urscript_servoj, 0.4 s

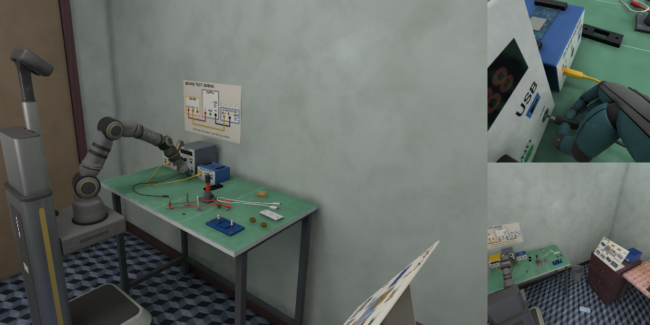R joints 17 21 18 99 -36 41 136, 579 -47 21, 58 32 -75, -8 -89 -44, 0, tips 15 30 90, 16 47 92, 5 38 53. Torso joints 370. Base. Camera -548 -1439 649, 71 63 -30, 67 -75 2
servoj([0.2913, 0.3698, 0.3226, 1.7243, -0.6295, 0.7131, 2.3694])
rq_move(255)
set_thumb([0.015, 0.030, 0.090])
set_index([0.016, 0.047, 0.092])
set_middle([0.005, 0.038, 0.053])
set_torso([0.370])
set_base([0.000, 0.000, 0.0000])

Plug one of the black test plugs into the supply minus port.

servoj([0.2826, 0.3528, 0.3180, 1.7639, -0.6396, 0.6928, 2.3938])
rq_move(254)
set_thumb([0.017, 0.043, 0.083])
set_index([0.019, 0.034, 0.083])
